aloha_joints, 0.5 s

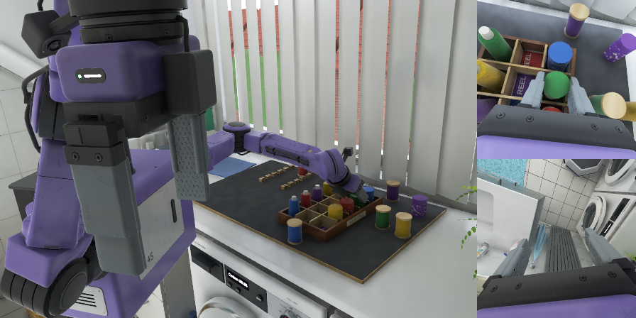R joints 162 -8 -52 59 86 -154 24, 403 -409 494, 0 0 -100, 0 100 0, 94. L joints 98 85 76 110 -106 -98 -60, 514 540 78, 36 59 -72, 85 -52 0, 41. Torso joints 741. Base. Camera 546 -631 622, -32 89 -33, 95 31 -7
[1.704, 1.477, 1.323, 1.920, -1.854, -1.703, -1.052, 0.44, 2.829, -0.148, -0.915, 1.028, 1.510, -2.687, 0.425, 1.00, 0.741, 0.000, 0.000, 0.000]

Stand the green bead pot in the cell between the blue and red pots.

[1.701, 1.477, 1.319, 1.919, -1.861, -1.695, -1.051, 0.58, 2.829, -0.148, -0.915, 1.028, 1.510, -2.687, 0.426, 1.00, 0.741, 0.000, 0.000, 0.000]
